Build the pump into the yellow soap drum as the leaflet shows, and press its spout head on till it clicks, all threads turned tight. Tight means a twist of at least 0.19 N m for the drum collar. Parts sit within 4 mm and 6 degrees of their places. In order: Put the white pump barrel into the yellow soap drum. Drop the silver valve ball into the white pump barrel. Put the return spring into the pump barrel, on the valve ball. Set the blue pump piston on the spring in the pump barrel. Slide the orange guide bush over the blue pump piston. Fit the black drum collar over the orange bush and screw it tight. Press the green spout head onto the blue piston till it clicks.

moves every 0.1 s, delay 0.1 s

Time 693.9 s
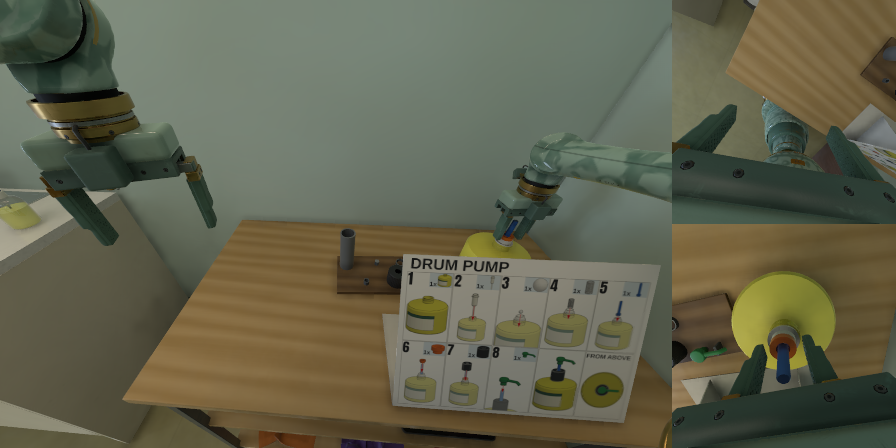C538 R613598362500600501600500500044e620531290 L442549309500600500596500528110e395499254

hold
hold
R500500499
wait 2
R500489500
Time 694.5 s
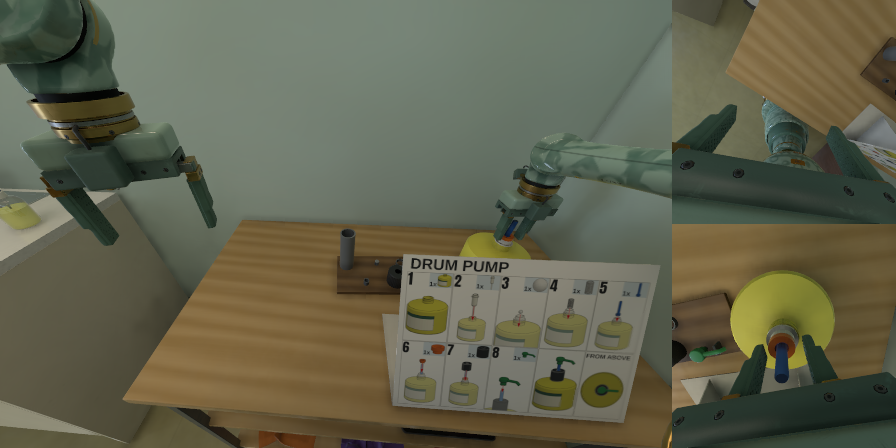C538 R614598361500600501600500500044e620530290 L442549309500600500596500528110e395499254

R500473500
R499461500e501496498
R498459499500499499528e500497500
R490468498500498499500e500499500
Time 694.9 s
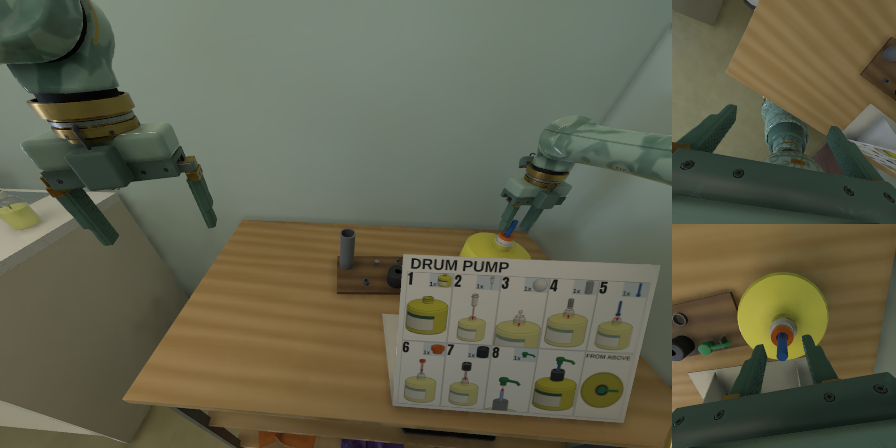C538 R613586362500600501600500501047e621529289 L442549309500600500596500528110e395499254

R478479498500497500500e499502502
R466494496499496500500e497503505
R456507495499496500500
R452515495500495500500
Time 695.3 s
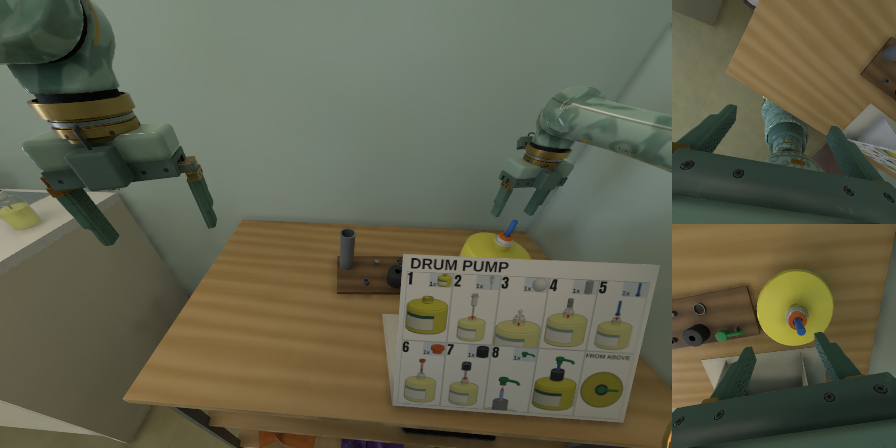C538 R602579360500600501600500506072e620529291 L442549309500600500596500528110e395499254

R451520494500495500500
R452523494500495501500
R453526495500495501500
R454528495500495501500e484500517
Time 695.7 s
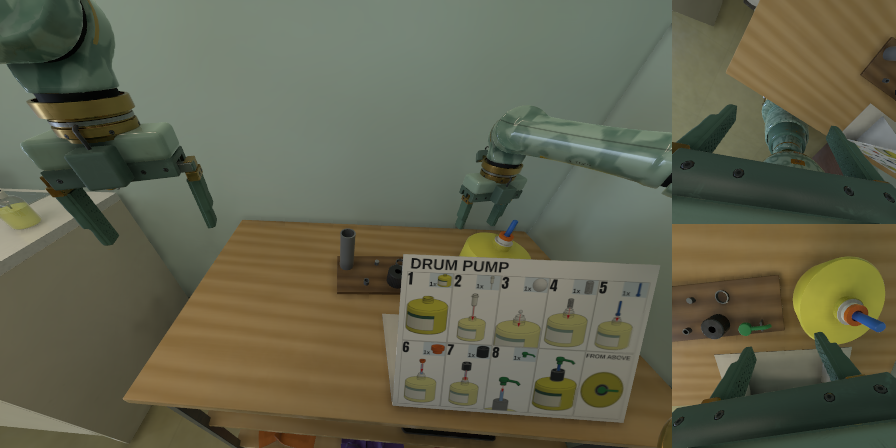C538 R581588358500600501599499513072e615530296 L442549309500600500596500528110e395499254

R455528495500495501500e482499518
R456529495500495500500
R457531495500495500500
R459533495500495501500
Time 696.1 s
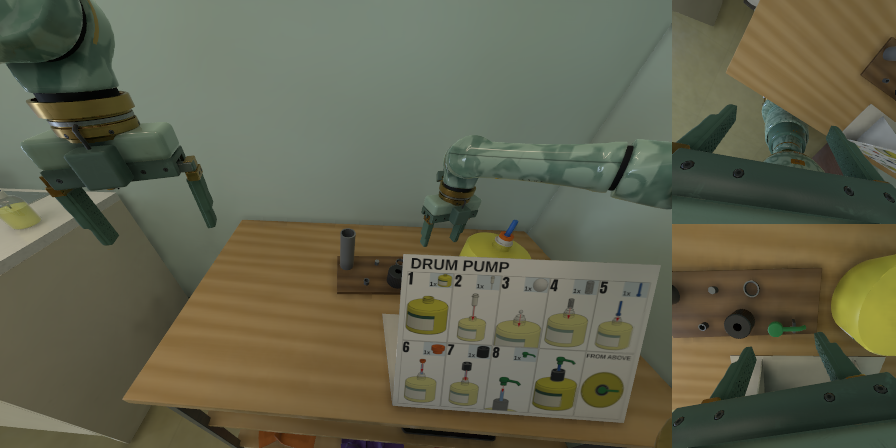C538 R561601357501600500598499520072e606531305 L442549309500600500596500528110e395498254

R461534496501495501500
R469532496501495501500
R480526497500496501500
R489517499
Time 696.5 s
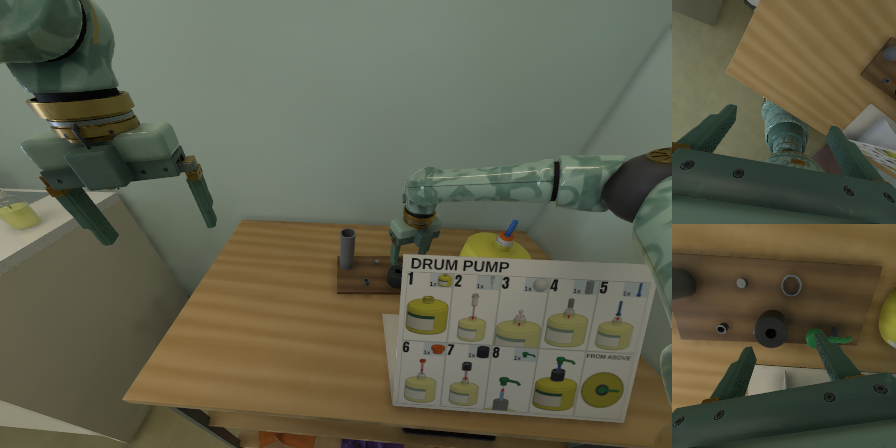C538 R546615355500600500596499527072e597536312 L442549309500600500596500528110e396498254

R496507500e496500502
hold
hold
R500501499
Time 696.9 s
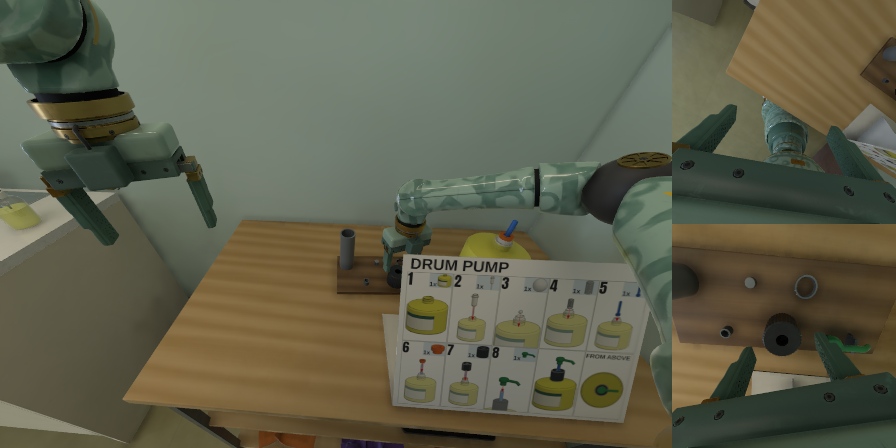C538 R544618355500600500596500528072e596536313 L442549309500600500596500528110e395499254

R499510499
R498520499
R499522499
R500519499
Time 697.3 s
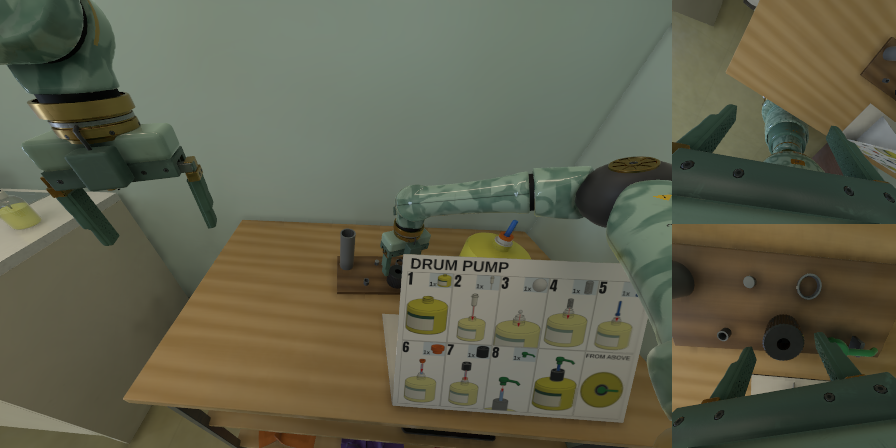C538 R544624355500600500596500528072e594540314 L442549309500600500596500528110e395499254

R500511500
R500503500
hold
R500499499500500500473
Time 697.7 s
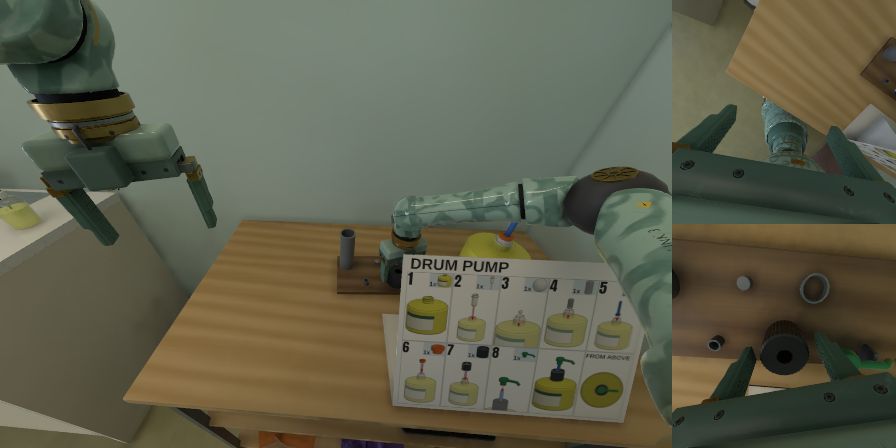C538 R544628355500600500596500528072e594542314 L442549309500600500596500528110e395499254

hold
hold
R500500500
R500497500
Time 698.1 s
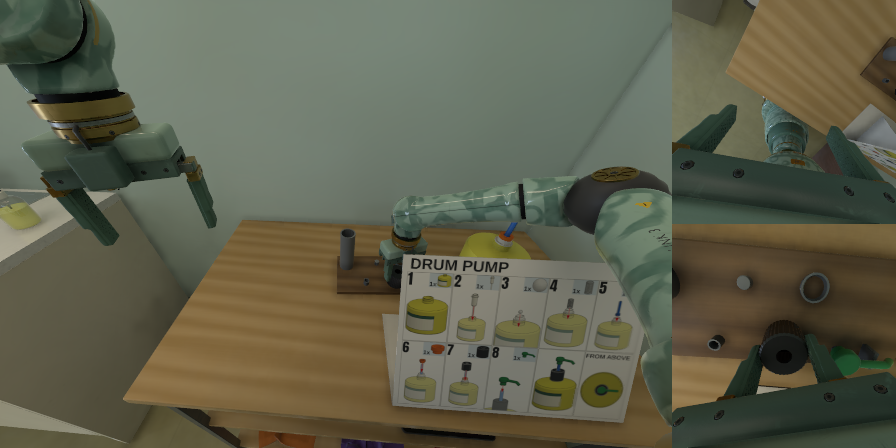C538 R544628355500600500596500528051e594542314 L442549309500600500596500528110e395499254

R502485500
R505470500501500500490
R515460501e515479490
R526456502
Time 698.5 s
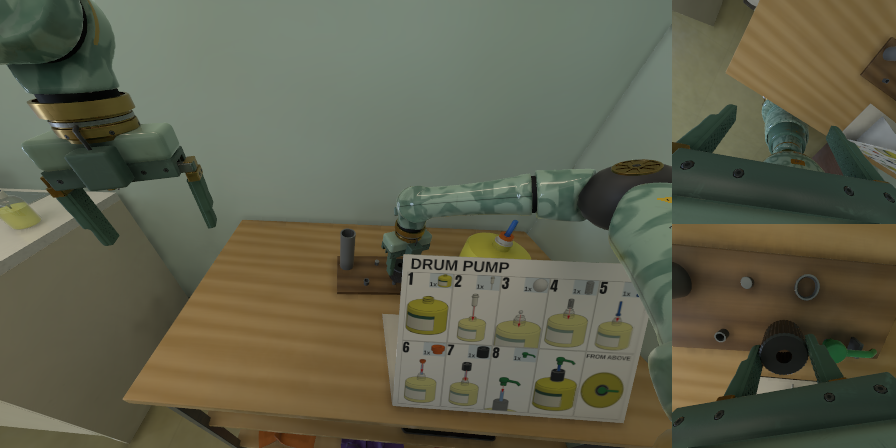C538 R547617355500600501596500528051e598536311 L442549309500600500596500528110e395499254

R534458503
R538461504
R540464504
R542466504
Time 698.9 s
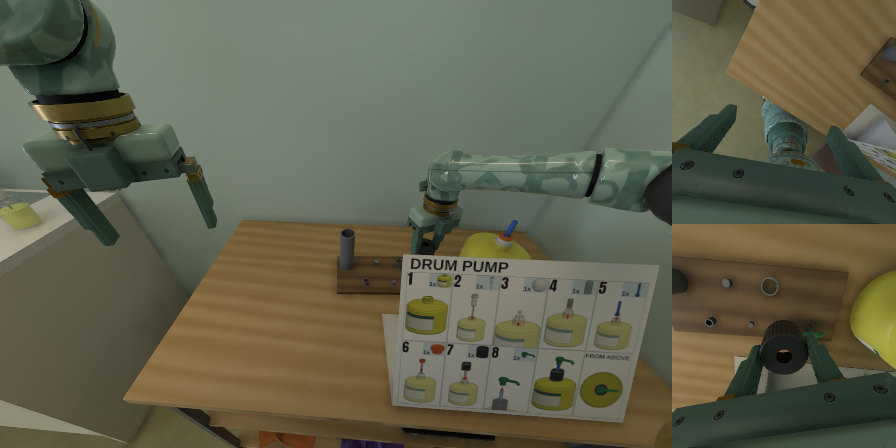C538 R563600357500600501596500529051e609531303 L442549309500600500596500528110e395499254

R544467504
R545468504
R546470504
R547471505499500499500
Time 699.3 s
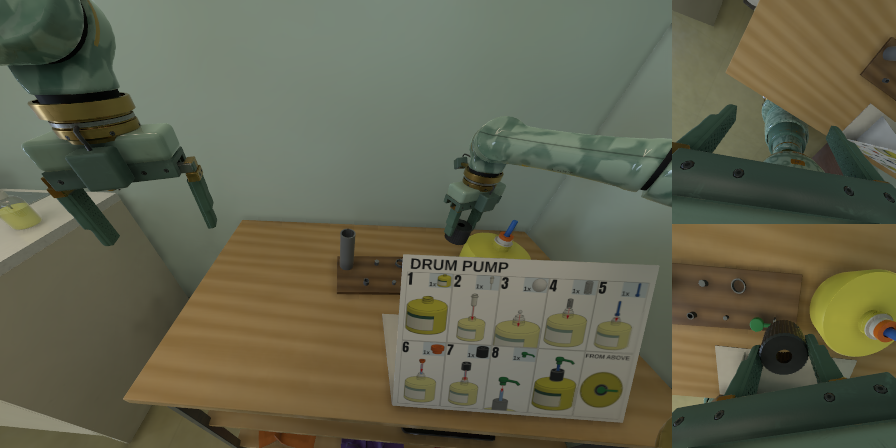C538 R582587359500600501596500528051e617531295 L442549309500600500596500528110e395499254

R548473505e507495490
R548475505
R547478505
R545483505
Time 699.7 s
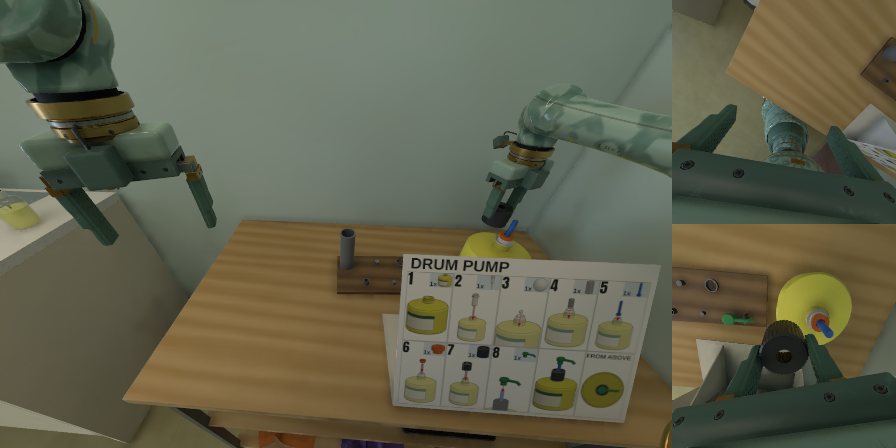C538 R603575361500600501596500529051e620529291 L442549309500600500596500528110e395498254

R535493503
R523501502
R512503501500500500500
R504501500
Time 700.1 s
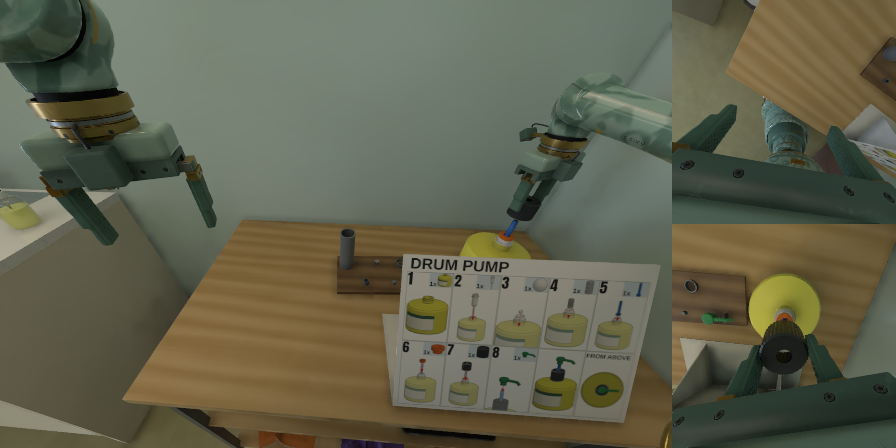C538 R613575362500600501596500529051e620530290 L442549309500600500596500528110e395499254

hold
hold
R500513500
R499526500
